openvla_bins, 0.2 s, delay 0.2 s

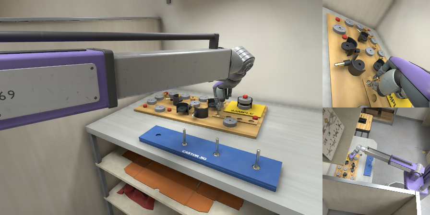R 232 -2 771, 6 92 39, -7 -38 92, 0, tips 16 40 122, 16 59 122, 6 35 83, -8 30 72, -16 31 63. Base. Camera 365, -7 -92 -39

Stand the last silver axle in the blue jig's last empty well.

124 111 119 128 126 127 0 128 128 128 128 128 128 128 128 127 128 128 126 127 128 127 128 128 128
